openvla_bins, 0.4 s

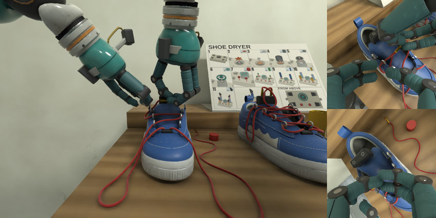R 19 -18 327, -5 84 55, 77 39 -51, 0, tips 0 -6 130, 12 3 130, -12 4 131. L -47 -14 323, 53 61 59, 61 21 -76, 12, tips 0 15 129, 12 -14 131, -12 -14 131. Base. Head 0 10. Camera 159, 0 -98 -17

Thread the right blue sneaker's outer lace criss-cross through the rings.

128 126 127 124 128 131 0 128 128 128 128 128 128 128 128 128 130 125 127 126 129 132 24 128 128 128 128 128 128 128 128 128 128 128 128 128 128
